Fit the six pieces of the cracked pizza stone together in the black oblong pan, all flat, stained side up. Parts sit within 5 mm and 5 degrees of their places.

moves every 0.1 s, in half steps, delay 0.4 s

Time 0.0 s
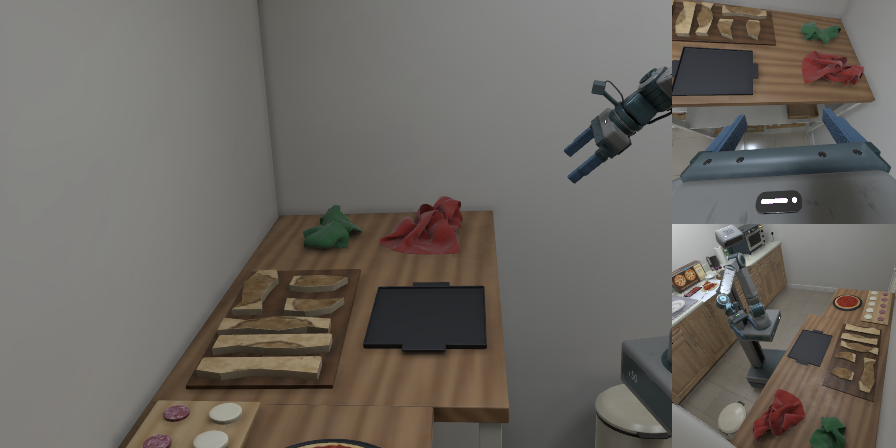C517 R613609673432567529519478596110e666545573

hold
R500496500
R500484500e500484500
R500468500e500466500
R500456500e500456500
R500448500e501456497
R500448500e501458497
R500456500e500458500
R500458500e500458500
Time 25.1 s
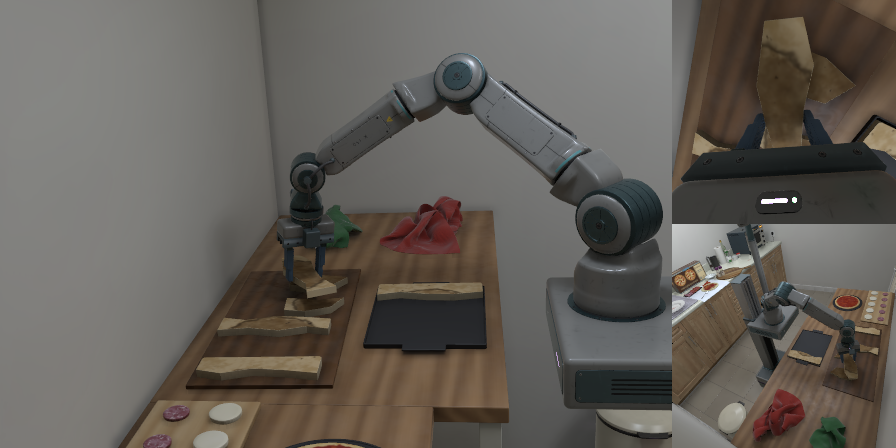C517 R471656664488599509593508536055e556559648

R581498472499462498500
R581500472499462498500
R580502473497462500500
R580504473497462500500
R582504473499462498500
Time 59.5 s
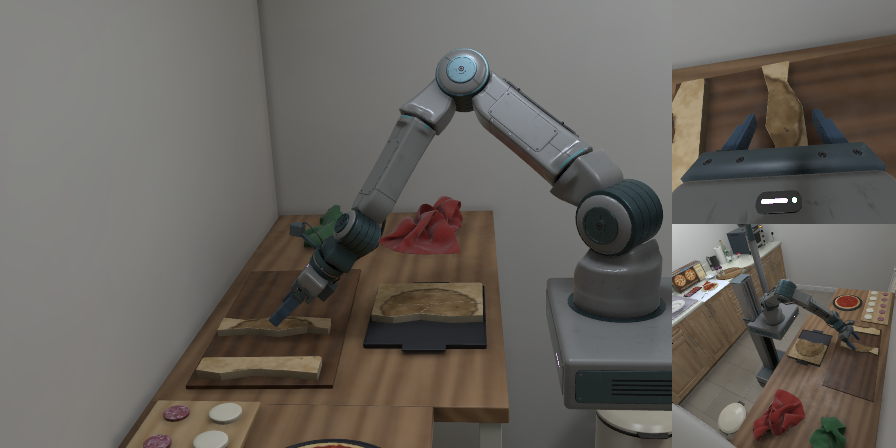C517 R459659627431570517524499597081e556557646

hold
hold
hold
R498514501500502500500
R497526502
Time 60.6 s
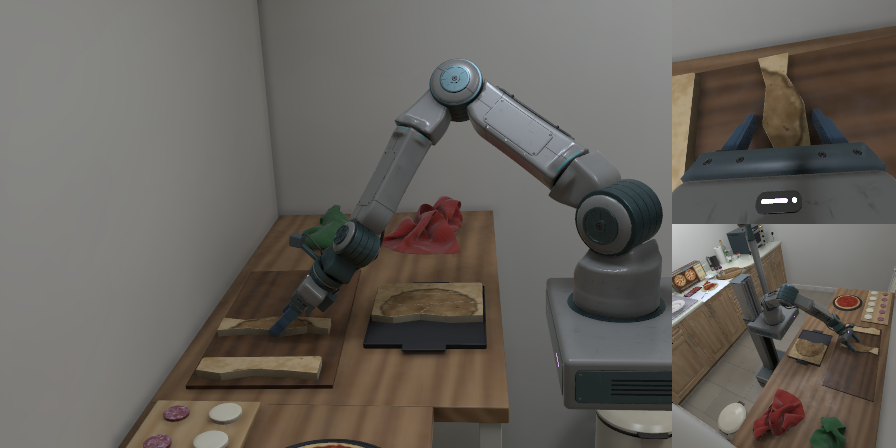C517 R459665627431570518524500597081e553561648

R501498502500500500460
R501498502500500500460
R500500500500500500460
R500500500500500500490
R500500500500500500490
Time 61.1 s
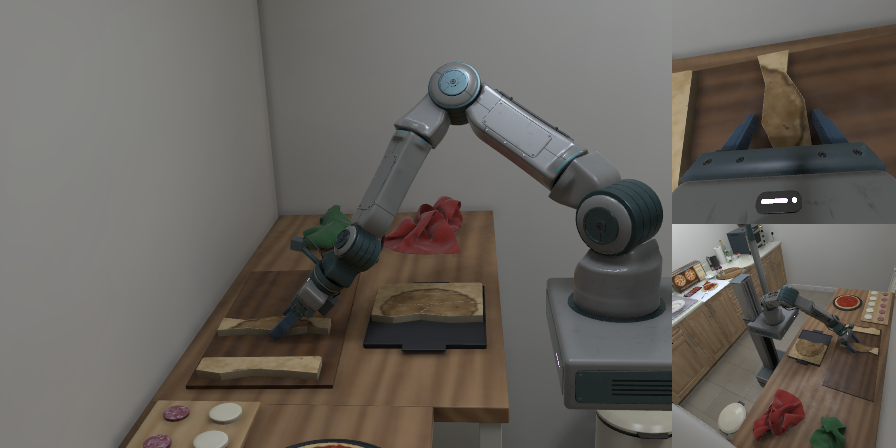C517 R459666627431570518524499597081e552563649

R500500500500500500490
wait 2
R500486500
R502472499500498500500
R505462496500492500500
R509464496500484500500
R515474494500476500500
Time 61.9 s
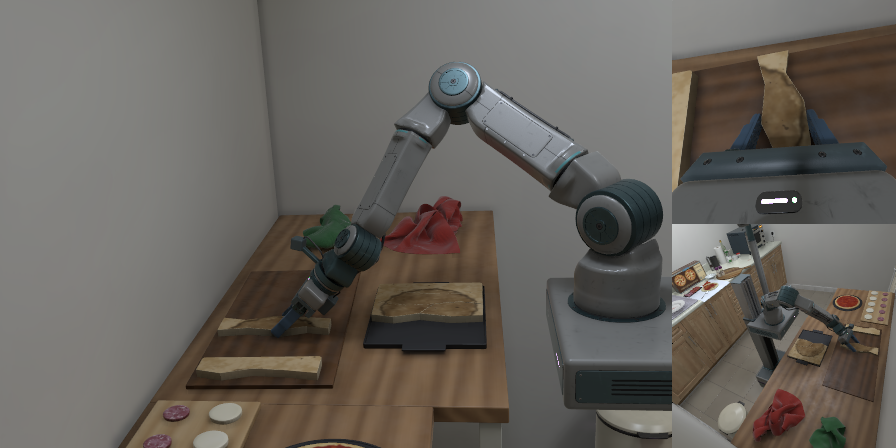C517 R459666627431570518525499597064e553563649

R521480492500468500500
R523486490500464500500
R524488492501462502500
R526492491498462501500
R527494490498462501500
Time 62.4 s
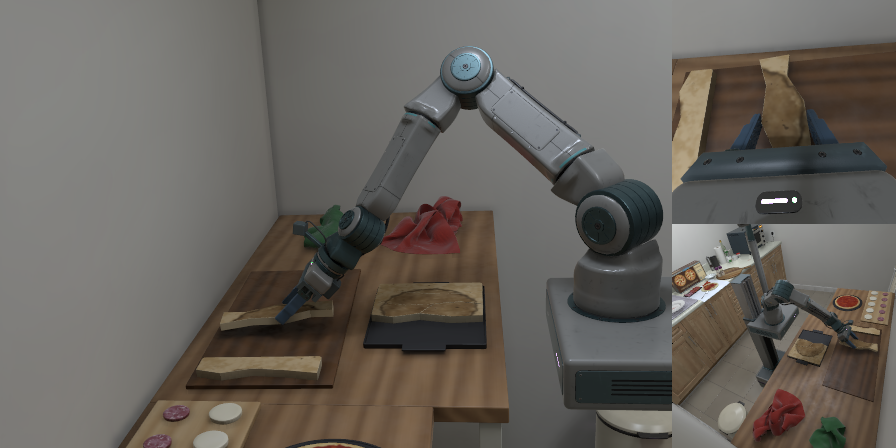C517 R461659626430571508511499599064e558556648

R527494490500462500500
R527492490500462500500
R526492491500462500500
R527492492500464500500
R527494492500464500500
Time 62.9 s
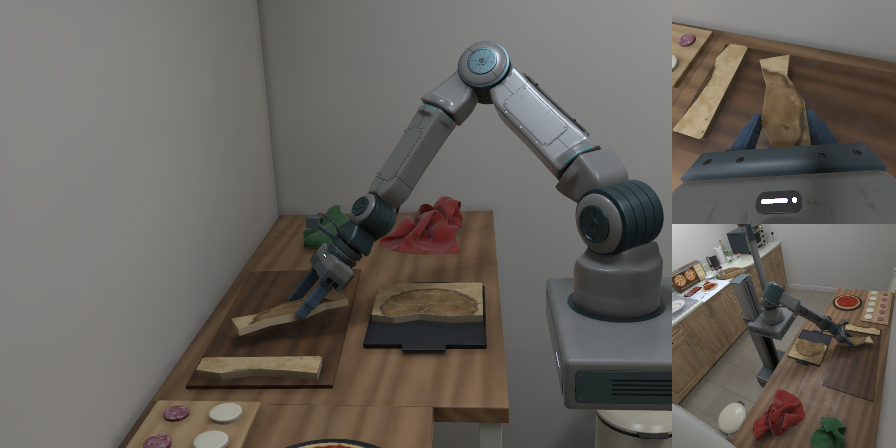C517 R468657623431571483475499597064e568555656

R528494491498462501500
R528494491498462501500
R530496493500462500500
R530496490500462500500
R530496493500462500500e506516515
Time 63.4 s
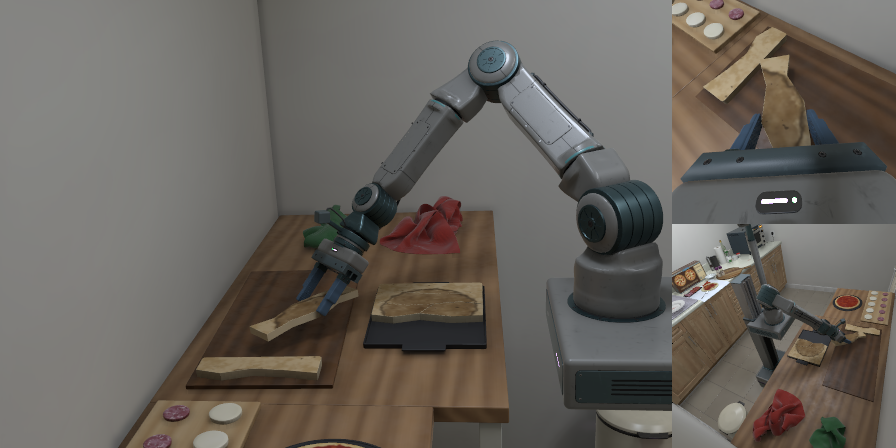C517 R475655621442571461443499582064e574556660

R531496494500462500500e504516515
R531496494500464500500
R530496493500464503500
R530496493498462501500
R531498494500462500500
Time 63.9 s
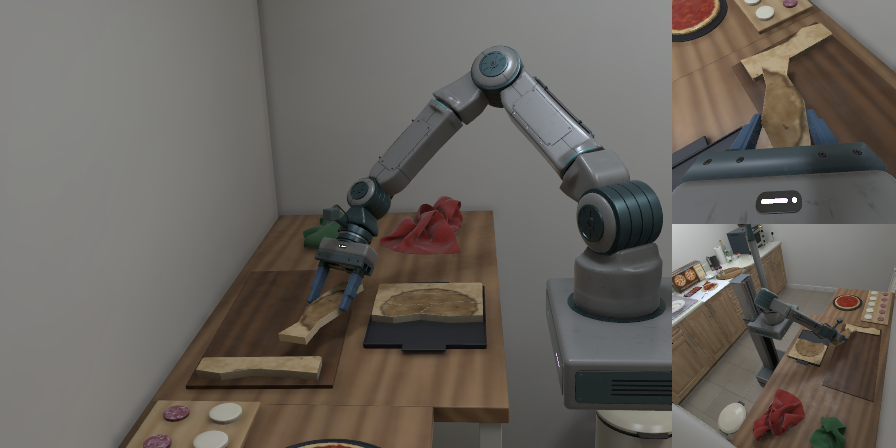C517 R483654619460572443418499557064e576559663

R531498494500462500500
R531498494500462500500
R530498497500462500500
R532500496500462500500
R532500496500462500500
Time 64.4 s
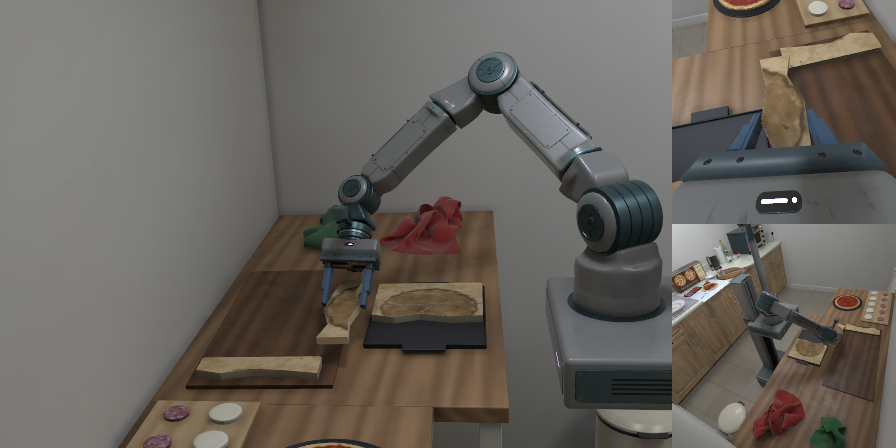C517 R492654617482572433403499525064e575562665

R530500497500462500500e487518502
R529500498500462500500e485518504
R532502499498464501500e483512498
R532502499498464501500e482506493
R532502499500462500500e482508493
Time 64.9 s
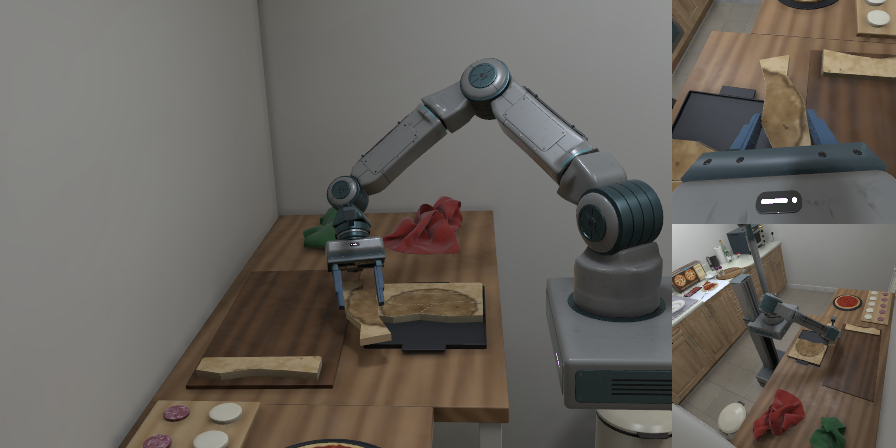C517 R500654616507572431401499489064e571564664

R530500500500462500500e480508493
R530502500500462500500e481508492
R530502500500462500500e481506492
R530502500500462500500e481506492
R530502500500462500500
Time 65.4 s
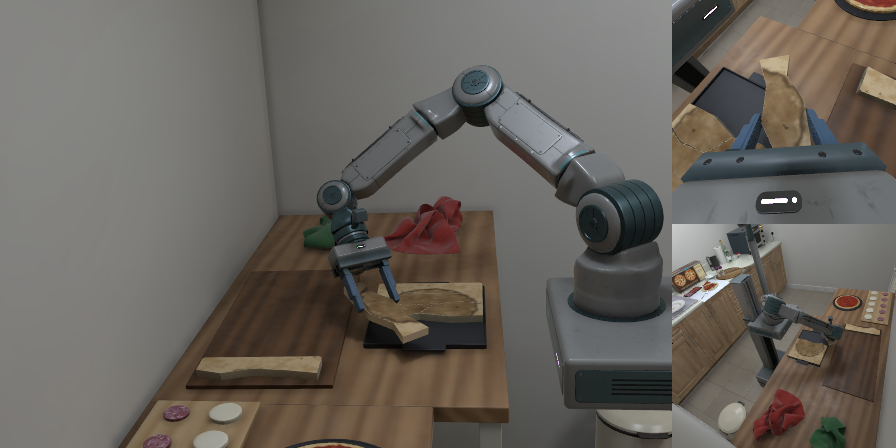C517 R508655616530573438411499455064e566568664

R530504500500462500500
R528502501500462500500
R528504504499462498500
R528504504499462498500
R527506502500464500500e490504493
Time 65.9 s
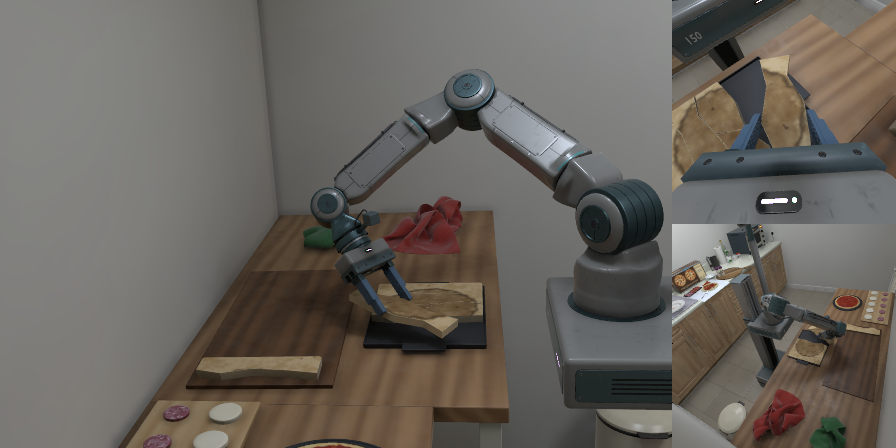C517 R516656616549573453432499427064e562569661

R524508502500468500500
R520514503500476500500
R511516502500482500500
R506510501
hold
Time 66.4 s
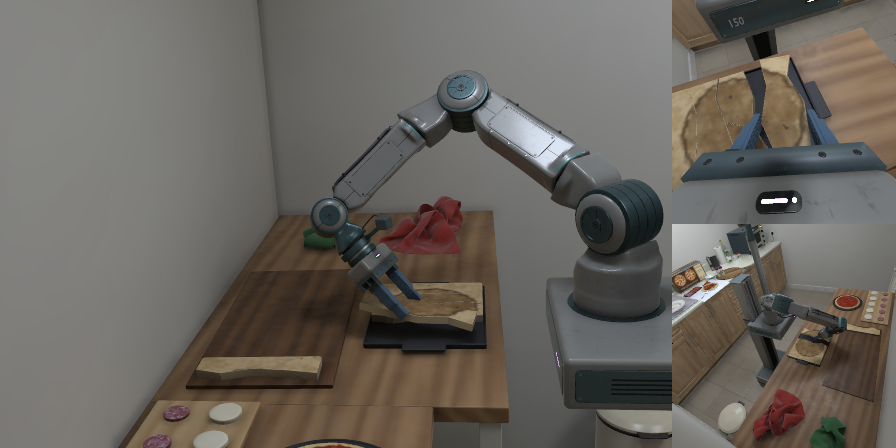C517 R523658617561573471458499409064e558569658

hold
hold
R500504500
R500508500
R500506500499498498500
